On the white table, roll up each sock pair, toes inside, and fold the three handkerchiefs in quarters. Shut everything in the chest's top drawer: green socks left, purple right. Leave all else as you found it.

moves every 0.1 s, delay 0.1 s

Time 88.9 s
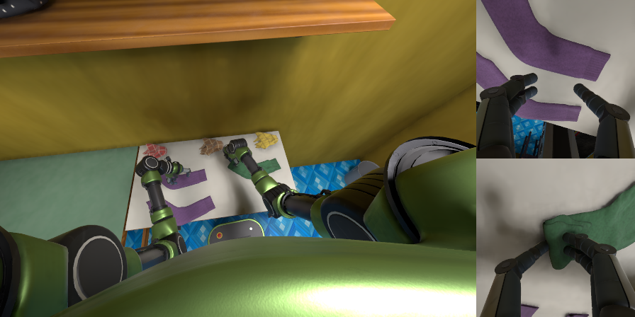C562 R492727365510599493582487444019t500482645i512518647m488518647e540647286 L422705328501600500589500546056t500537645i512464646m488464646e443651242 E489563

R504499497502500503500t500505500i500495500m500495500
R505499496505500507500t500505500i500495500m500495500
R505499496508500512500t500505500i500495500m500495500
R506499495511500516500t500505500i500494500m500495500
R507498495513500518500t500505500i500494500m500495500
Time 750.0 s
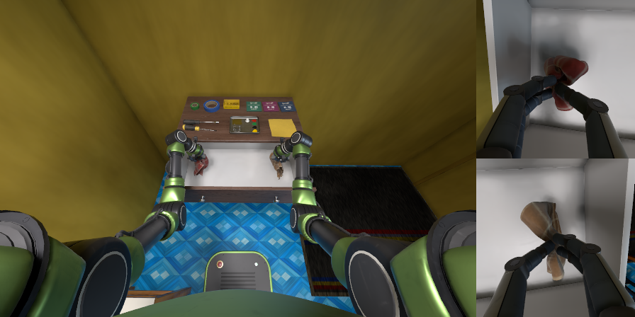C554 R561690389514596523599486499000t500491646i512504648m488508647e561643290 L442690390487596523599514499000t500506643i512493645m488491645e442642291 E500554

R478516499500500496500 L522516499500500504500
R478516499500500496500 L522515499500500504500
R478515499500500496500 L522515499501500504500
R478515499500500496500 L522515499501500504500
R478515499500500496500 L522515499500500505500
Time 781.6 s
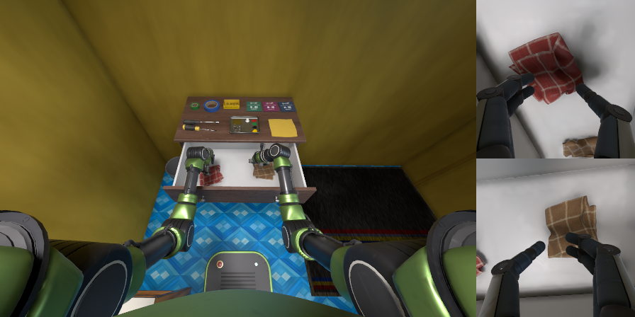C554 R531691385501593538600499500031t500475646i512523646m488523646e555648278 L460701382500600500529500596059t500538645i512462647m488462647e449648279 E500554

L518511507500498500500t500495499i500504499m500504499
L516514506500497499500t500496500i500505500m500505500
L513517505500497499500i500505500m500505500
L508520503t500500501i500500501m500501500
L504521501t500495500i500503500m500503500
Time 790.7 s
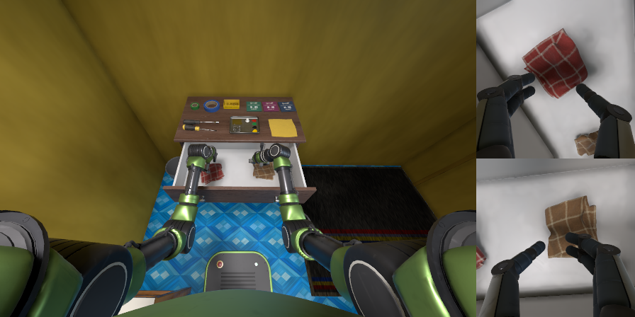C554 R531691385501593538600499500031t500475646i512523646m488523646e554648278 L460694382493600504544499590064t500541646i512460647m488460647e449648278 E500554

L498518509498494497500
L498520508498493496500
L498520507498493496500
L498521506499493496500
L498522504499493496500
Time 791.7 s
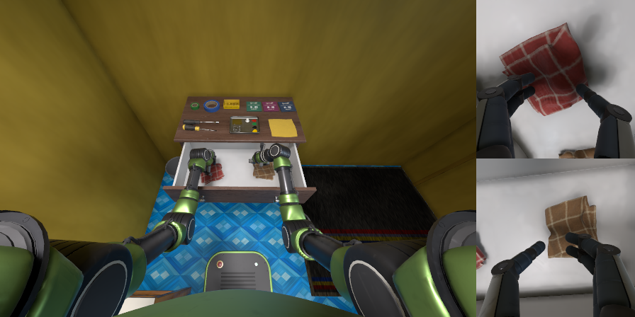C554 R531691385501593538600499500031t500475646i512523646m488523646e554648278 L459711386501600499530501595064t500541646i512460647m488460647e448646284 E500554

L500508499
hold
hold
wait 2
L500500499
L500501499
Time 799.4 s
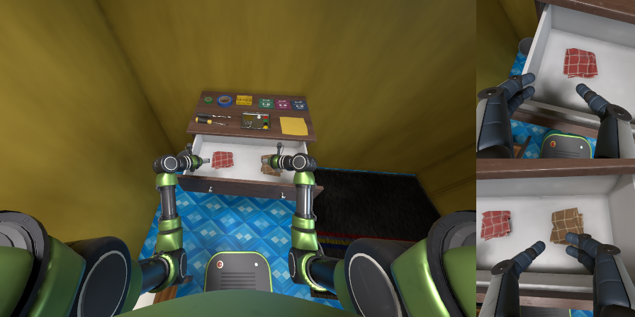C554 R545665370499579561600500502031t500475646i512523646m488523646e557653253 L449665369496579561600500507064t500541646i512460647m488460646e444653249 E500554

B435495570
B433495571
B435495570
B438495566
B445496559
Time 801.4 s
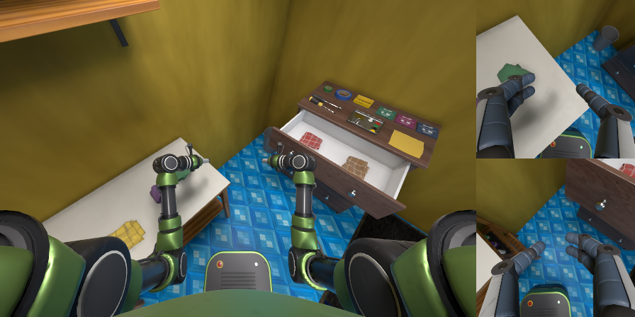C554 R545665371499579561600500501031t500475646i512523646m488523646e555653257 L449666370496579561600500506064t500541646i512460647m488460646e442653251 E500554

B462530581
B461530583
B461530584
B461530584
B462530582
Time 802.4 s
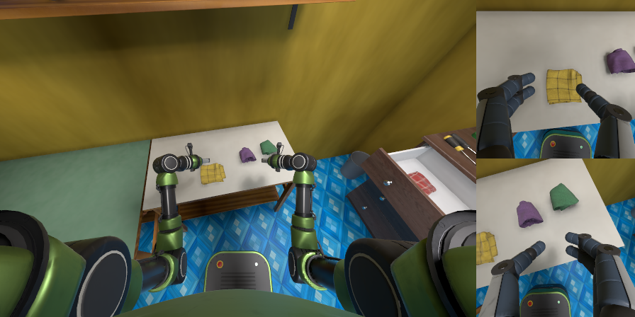C554 R545665372499579561600500501031t500475646i512523646m488523646e558653258 L449665371496579561600500506064t500541646i512460647m488460646e446653256 E500554

B477518550
B481516541
B486513533
B490509523
B494505513
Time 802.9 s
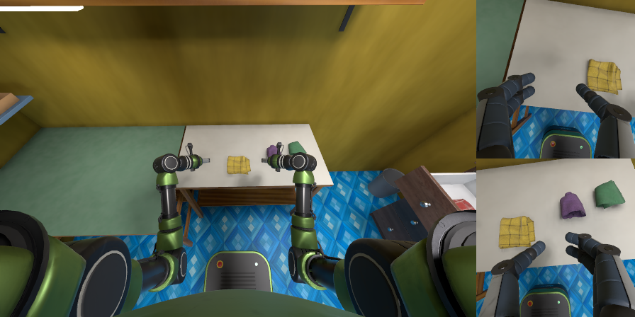C554 R545665372499579561600500501031t500475646i512523646m488523646e558653258 L449665371496579561600500506064t500541646i512460647m488460646e446653257 E500554

hold
hold
hold
hold
hold
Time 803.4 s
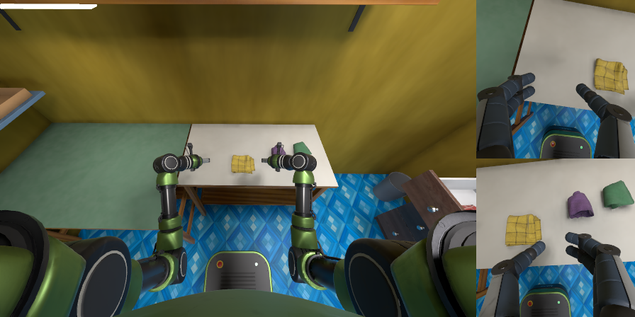C554 R545665372499579561600500501031t500475646i512523646m488523646e557653257 L449665370496579561600500506064t500541646i512460647m488460646e445653255 E500554

hold
hold
hold
hold
R500501499 L500500499
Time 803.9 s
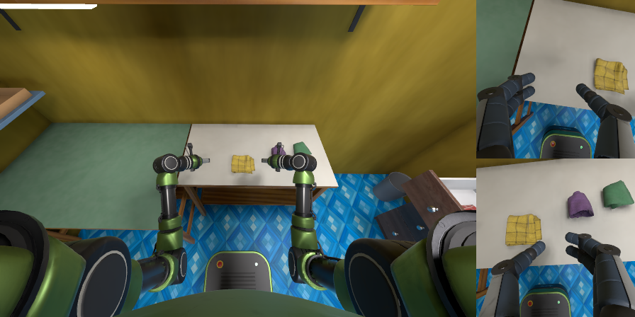C554 R545665372499579561600500501031t500475646i512523646m488523646e557653258 L449665371496579561600500506064t500541646i512460647m488460646e445653256 E500554

R500505499e500506501 L500505499e500506501
R500513498e500514501 L500513499e500514501
R500522499e500522500 L500523499e500522500
R500530499e500526499 L500531499e500526499
R500532500e500528499 L500532499e500528498
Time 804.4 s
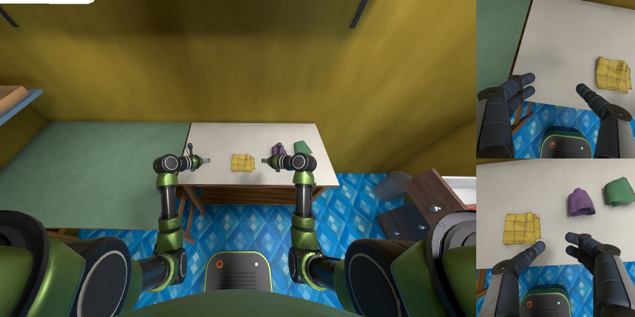C554 R545666372499579561600500501031t500475646i512523646m488523646e558652257 L449667371496579561600500506064t500541646i512460647m488460646e445652255 E500554

R500531499e500528499 L500530499e500528499
R500529499e500528500 L500528499e500528500
R500527499e500528501 L500526499e500528501
R500527499e500528501 L500527499e500528501
R500526499e500528501 L500526499e500528501
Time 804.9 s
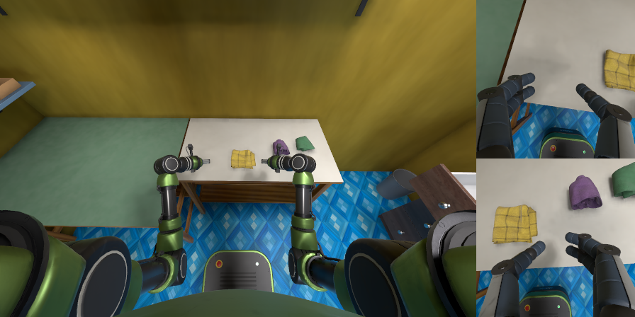C554 R545667372499579561600500501031t500475646i512523646m488523646e557653257 L449667371496579561600500507064t500541646i512460647m488460646e445653255 E500554

R500525499e500528501 L500525499e500528501
R500521499e500528503 L500521499e500528503
R500513499e500520503 L500513499e500520503
hold
hold
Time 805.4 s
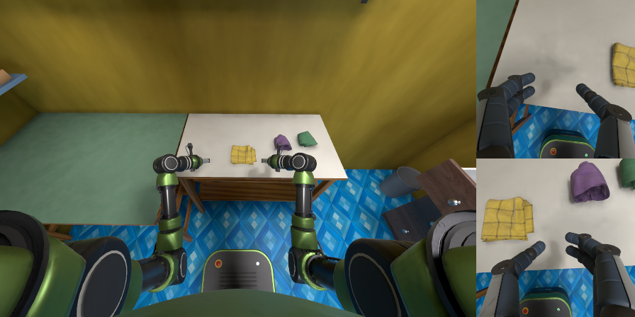C554 R545665372499579561600500501031t500475646i512523646m488523646e558653258 L449665370496579561600500507064t500541646i512460647m488460646e445653256 E500554

hold
R500500496501498499500t500498499i500503500m500503500 L505500502499500500500t500498500i500503500m500503500
R499500493502495497500t500490499i500511500m500511500 L510500506498500500500t500495500i500505500m500505500
R499500488504491494500t500481500i500519500m500519500 L519500512496501500500i500505500m500505500
R498501484506487491500 L525500517494501500500t500495500i500505500m500505500
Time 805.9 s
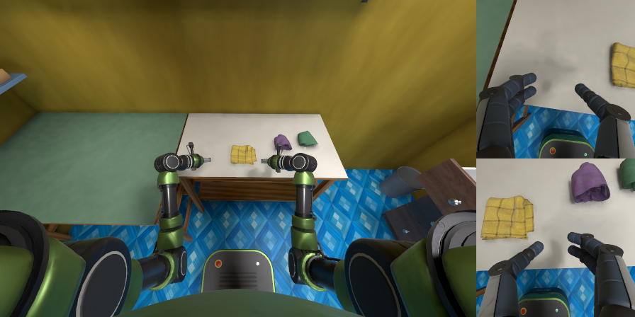C554 R545665370498577563600496507056t500462646i512536647m488536647e557653256 L452665373496581559600500506056t500537646i512465647m488464647e445653258 E500554

R497501481507484489500 L530500521492501500500t500495500i500505500m500505500
R496500480507482489500 L533501522492501500500t500498500i500502500m500502500
R495500480507481488500i500502500m500502500 L534501522492502499500t500494499i500505499m500504499
R495500480507481488500 L534501521492502499500t500498500i500502500m500502500
R494501480508481488500 L532501520491502499500t500494499i500505500m500504500
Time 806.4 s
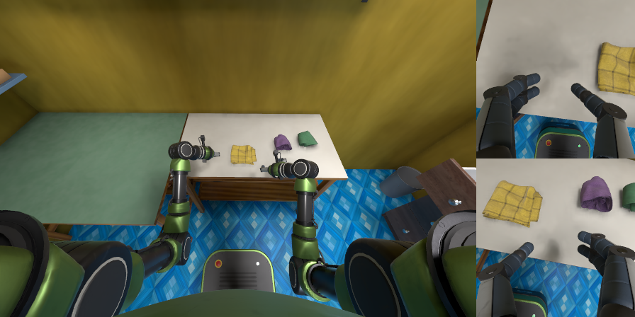C554 R543665363494572569594481528069t500456646i512542647m488542646e557654249 L464666381498586551600500504045t500531645i512470646m488469646e447650272 E500554

R494500481508481488500 L532502519491502500500t500501500i500499500m500500501
R493500482508482488500 L531502518491501500500
R493500483508482488500 L531503517492501500500i500498500m500499500
R492501483508482488500 L529503516492501499500
R492502484509483488500 L529503515492502499500
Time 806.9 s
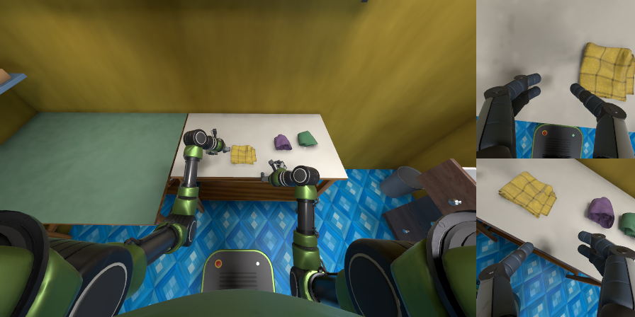C554 R540665356486564575577460549069t500456646i512543647m488543646e556654242 L477668389499592538600500503046t500532645i512469646m488469647e451645285 E500554

R491503484511484487500 L530504514492502499500
R490505484512484487500 L531505514492501500500
R489507485513485487500 L531506513492501500500
R489508486513485487500 L531507513492501500500
R488511486513485487500 L530508513492501500500
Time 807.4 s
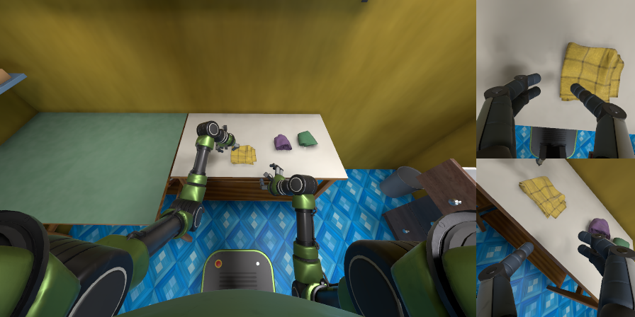C554 R536667350481555581559441554069t500456646i512543647m488543646e556653232 L488670394499596529600500501046t500532645i512469646m488469647e456639296 E500554

R487513486513485487500 L529508512492501500500
R486514487513485487500 L528509511492501500500
R486515488513485487500 L526509510492501500500
R485516488513485487500 L523510509492501500500
R485517489513486488500 L520510508492501500500
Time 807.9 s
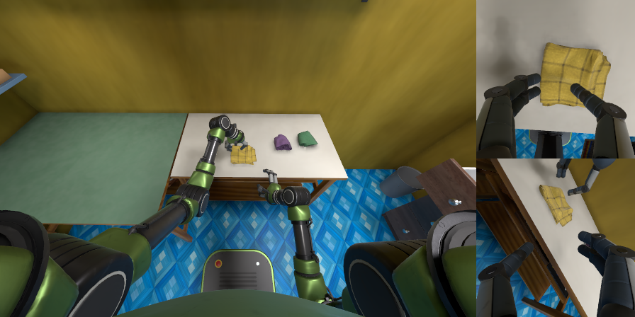C554 R530674345471543585533421551069t500456646i512543647m488543646e558650223 L500675399499599516600501499046t500532645i512469646m488469647e461630306 E500554

R484517490514486488500 L516511506492501499500
R484517491514486488500 L513510505493501499500
R483518493516488489500 L509511503494501500500
R483520493518489491500 L507510502495500500500
R482522494520490493500 L505511501496500500500
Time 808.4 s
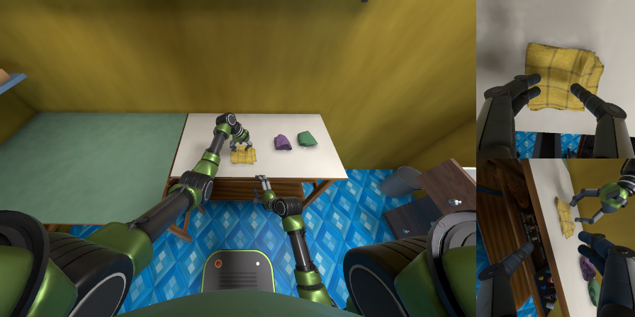C554 R524680343462531587514409538069t500456646i512543647m488543646e562648216 L505679401500600507600500498046t500532645i512469646m488469647e465622314 E500554

R481524493520491493500 L504511501497500500500
R480524494520491494500 L503511500497500500500
R481524495519492494500 L502511500497500500500
R484520496516493495500 L501509500
R488515497512495496500 L500507499498500500500
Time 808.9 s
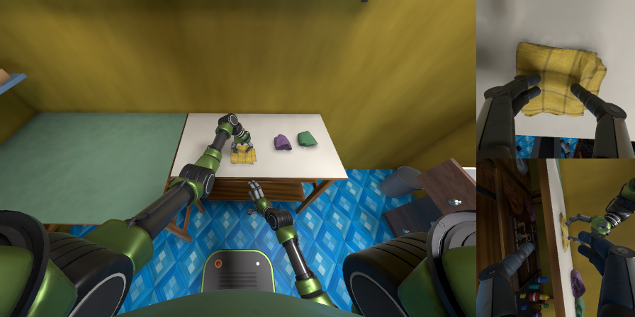C554 R516689341453511588502401514069t500456646i512543647m488543646e566647213 L506684401500600503600500498046t500532645i512469646m488469647e466618317 E500554

R492509498
R496504499504499499500
L500500499
hold
hold
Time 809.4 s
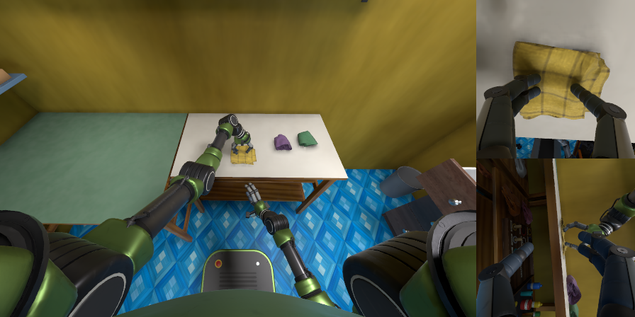C554 R514691341451506587500400507069t500456646i512543647m488543646e567647214 L506685402500600502600500498046t500532645i512469646m488469647e466617318 E500554

hold
hold
hold
R499499499
L499499499
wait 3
L500500499
R499500499 L500501499
L500502499
L499502499
L499502499
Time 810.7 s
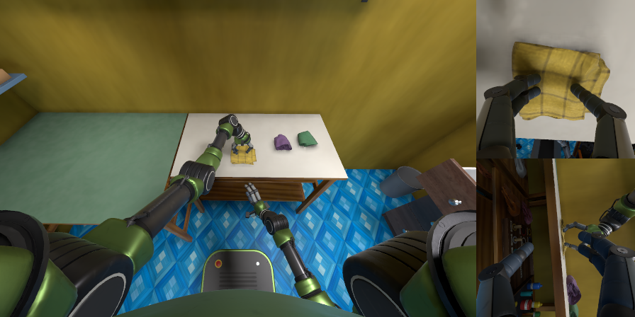C554 R514691341451506587500400507069t500456646i512543647m488543646e567647214 L506685402500600502600500498046t500532645i512469646m488469647e466616319 E500554

L499502499
L500502499
L500503498
L499499499
L499499499
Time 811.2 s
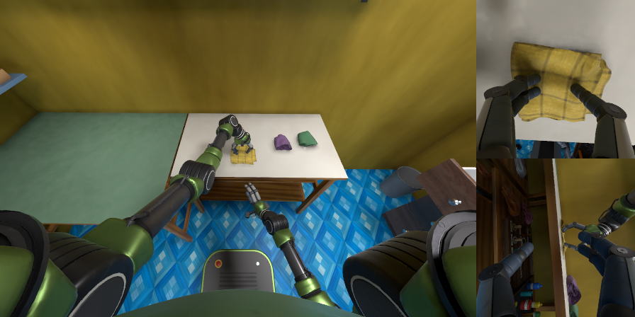C554 R514691341451506587500400507069t500456646i512543647m488543646e567647215 L506686402500600502600500498046t500532645i512469646m488469646e466616319 E500554

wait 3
Lt500500501
hold
L500500497
L500501495499500501500
L500501492
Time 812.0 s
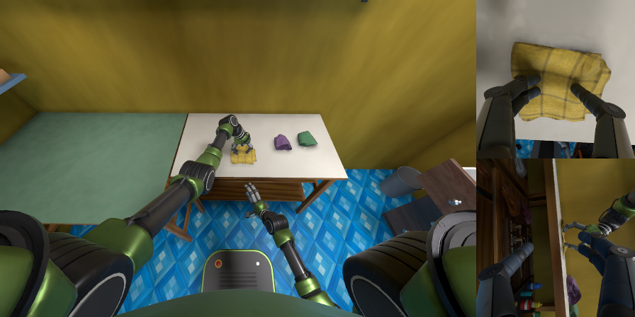C554 R514691341451506587500400507069t500456646i512543647m488543646e567647214 L506686402500600502600500498046t500532646i512469646m488469646e466617318 E500554

L499501488
L499501484
L499501482
L499501481
L499501481
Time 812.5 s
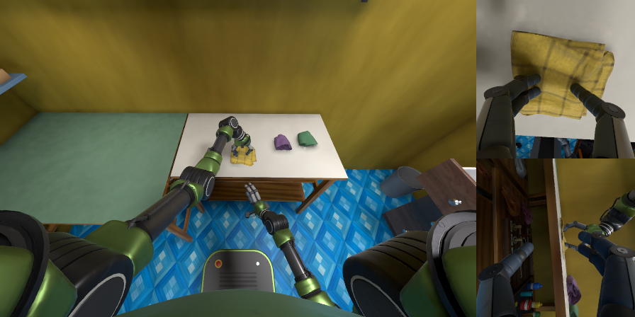C554 R514691341451506587500400507069t500456646i512543647m488543646e567647214 L506686397499600501600501498046t500532646i512469646m488469646e465623313 E500554

L499501481
L499501481
L499501481t500500499
L499501481
L499501481
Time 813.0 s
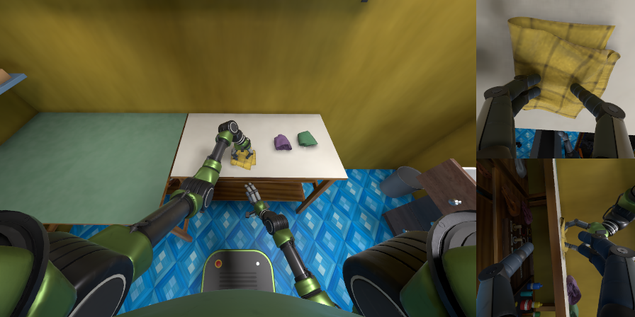C554 R514691341451506587500400507069t500456646i512543647m488543646e567647214 L506686390499600501600501498045t500532645i512469646m488469646e464630306 E500554

L499501481t500501500
L499501482
L499501481
L499501481
L500501481t500501501
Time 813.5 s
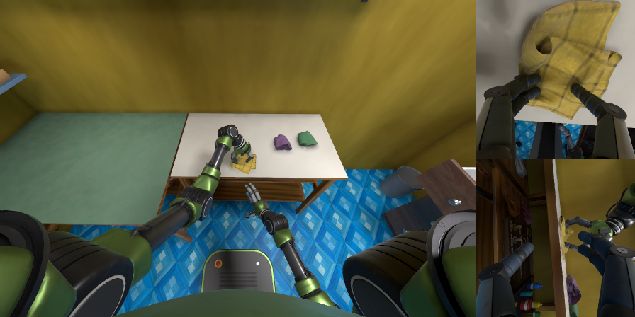C554 R514691341451506587500400507069t500456646i512543647m488543646e567647215 L506686384499600501600501498046t500532645i512469646m488469646e463635300 E500554

L500501482
L499501482
L499501482
L499501481
L499501482
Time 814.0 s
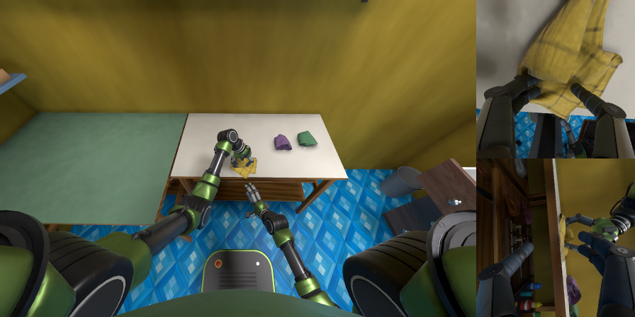C554 R514691341451506587500400507069t500456646i512543647m488543646e567647215 L506686377499600501600501498046t500532646i512469646m488469646e462639294 E500554

L499501483
L499500485
L499500488
L500500492i500499501
hold
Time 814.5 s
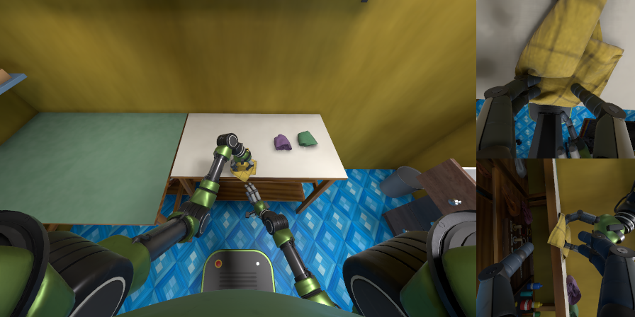C554 R514691341451506587500400507069t500456646i512543647m488543646e567647215 L506686371499600501600501498047t500533646i512469646m488469646e461642290 E500554

Lt500499500
hold
L499501498
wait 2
L499496498
L499491497
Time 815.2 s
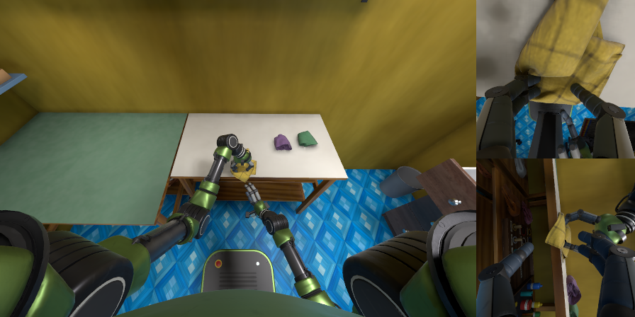C554 R514691341451506587500400507069t500456646i512543647m488543646e567647215 L506686371499600501600501498046t500532646i512469647m488469646e461642290 E500554

L500483497i500499499
L500476497i500500499
L498470497502500498500
L494468498504499497500
L489469499505499496500
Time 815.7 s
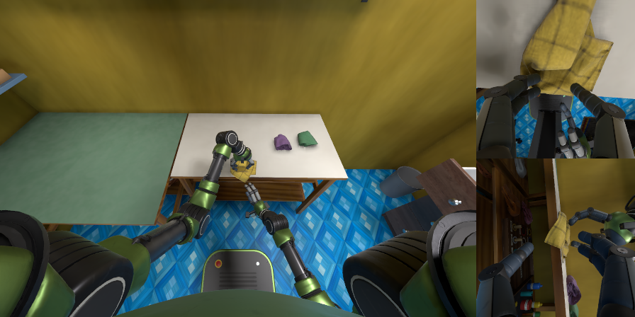C554 R514691341451506587500400507069t500456646i512543647m488543646e567647215 L505677370500600502600500499046t500532646i512469646m488469646e461642289 E500554

L484470501506499495500
L479473502506500495500
L476476502506500496500
L473479503505500496500
L472481504505500496500
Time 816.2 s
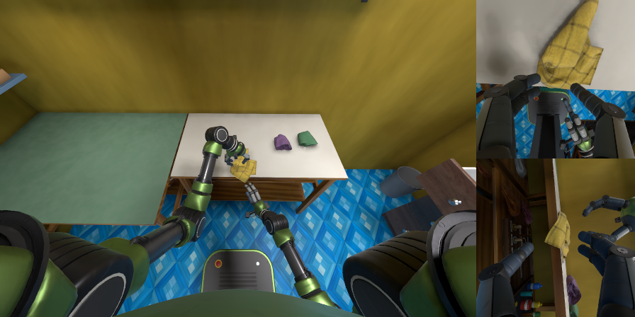C554 R514691341451506587500400507069t500456646i512543647m488543646e567647215 L497666371507599511600493499046t500532646i512469646m488469646e457644287 E500554

L470483505505499496500
L469485505505500497500
L468488506504500497500
L468490506504500497500
L469492507503499497500
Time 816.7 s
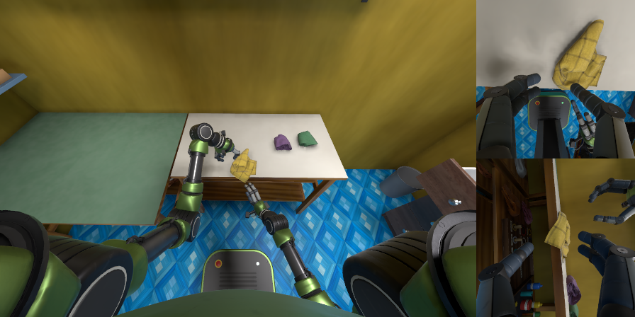C554 R514691341451506587500400507069t500456646i512543647m488543646e568647215 L484661374512598517599488499046t500532646i512469646m488469646e452644287 E500554

L471493506503499498500
L475495505503500498500
L481496504
L488498502
hold
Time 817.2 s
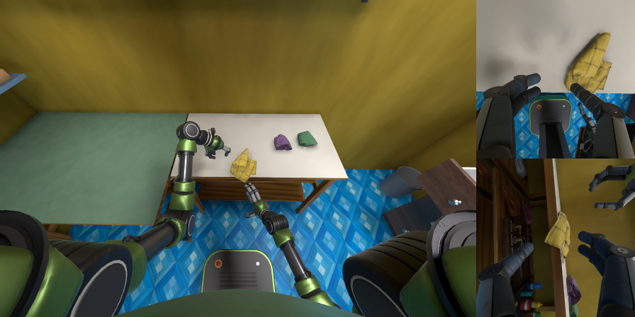C554 R514691341451506587500400507069t500456646i512543647m488543646e568647215 L476659376514597520599486498046t500532646i512469646m488469646e448644287 E500554

L498499500
hold
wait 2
L504499499500501501500t500498500i500502500m500502500
L509499499500502502500t500496499
L517500499499505504500t500499500
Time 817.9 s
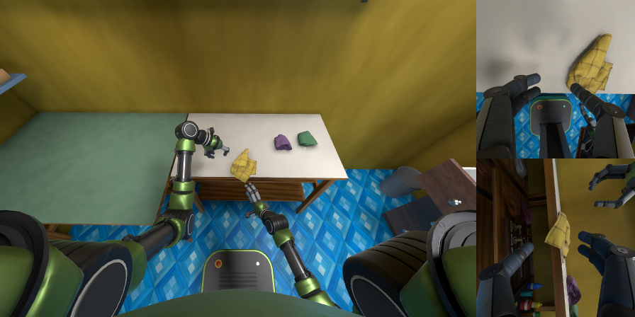C554 R514691341451506587500400507069t500456646i512543647m488543646e568647215 L476659376514597520599486498044t500531646i512469646m488470646e448644287 E500554

L523501499499507506500
L528503499498509507500
L530504499498510508500
L530506499498511508500
L531507499498511509500
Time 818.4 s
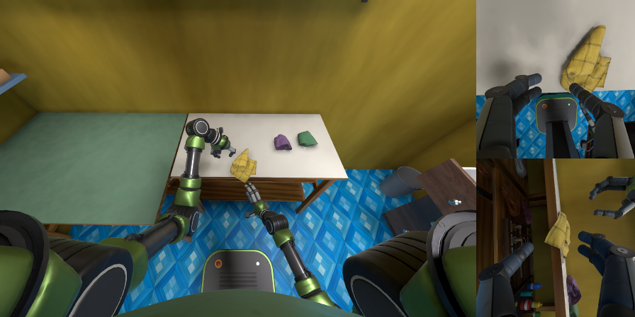C554 R514691341451506587500400507069t500456646i512543647m488543646e568647215 L487661376506598516599496486043t500530646i512471646m488471646e453642291 E500554

L530508500498512509500
L530510500498512510500
L529512500498512510500
L529514500498513510500
L528515500497512510500
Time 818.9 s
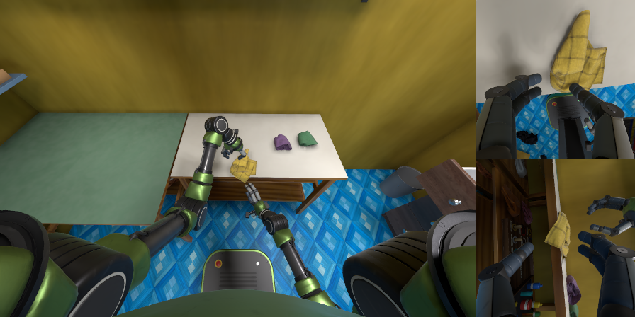C554 R514691341452506587500400507069t500456646i512543647m488543646e567647215 L497664376496599514596508472043t500530646i512471646m488471646e461638296 E500554

L527516500497512509500
L525518500498511508500
L523520501499510507500
L519523501499509507500
L516525501499508507500
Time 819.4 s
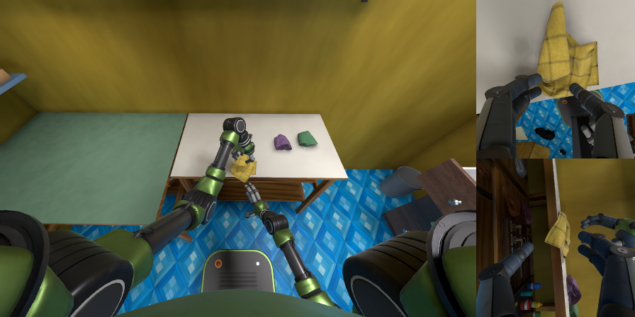C554 R514691341451506587500400507069t500456646i512543647m488543646e567647214 L508673377485598512588518455043t500530646i512471646m488471646e469633300 E500554

L510527500499506505500
L505526500500504503500
L502522499
L500517499
L499510499
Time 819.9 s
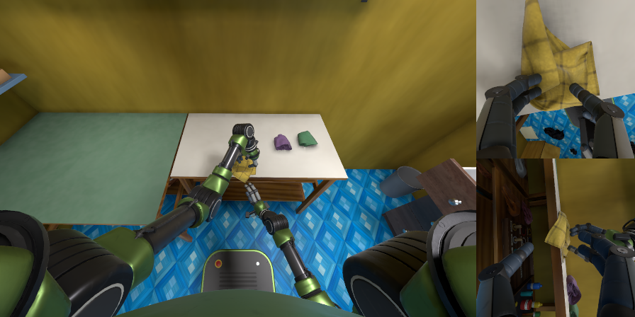C554 R514691341451506587500400507069t500456646i512543647m488543646e567647214 L511682377481598512584522450043t500530646i512471646m488471646e471632301 E500554

L499505499500500500500
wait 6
L499499500
hold
hold
L499499499
hold
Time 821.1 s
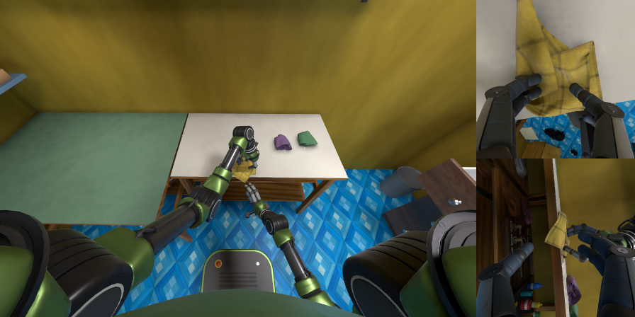C554 R514691341451506587500400507069t500456646i512543647m488543646e567647214 L511684377481598512584522450043t500530646i512471646m488471646e471632301 E500554

hold
L498499499502500503500t500494500i500504500m500505500
L497498500503500505500
L497498500504500506500t500494500i500504500m500505500
L496498501504500506500t500494500i500504500m500505500
L496499501504500506500t500494500i500504500m500505500
L496500501504500506500t500494499i500504500m500505500
